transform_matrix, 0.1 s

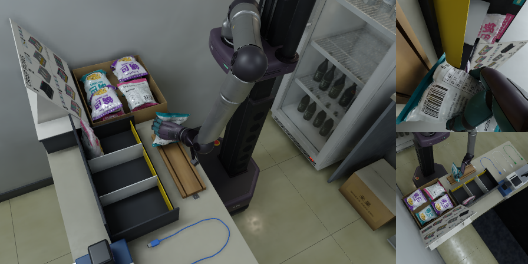R 390 85 940, -25 -87 -42, 96 -26 -1, 72, tips 16 -3 124, 21 87 125, 4 82 126, -13 79 121, -28 81 109. Base. Camera 683 838 1896, -32 -55 -77, -90 42 8
matrix: 0.099 0.964 -0.246 0.390 0.406 -0.264 -0.875 0.085 -0.909 -0.013 -0.417 0.940; gripper: 0.072; thumb: 0.016 -0.003 0.124; index: 0.021 0.087 0.125; middle: 0.004 0.082 0.126; ring: -0.013 0.079 0.121; little: -0.028 0.081 0.109
base: 0.000 0.000 0.000

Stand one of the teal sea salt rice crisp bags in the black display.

matrix: 0.100 0.964 -0.246 0.389 0.403 -0.266 -0.876 0.086 -0.909 -0.012 -0.416 0.918; gripper: 0.096; thumb: 0.015 -0.028 0.114; index: 0.021 0.119 0.115; middle: 0.004 0.117 0.117; ring: -0.013 0.119 0.112; little: -0.030 0.114 0.095
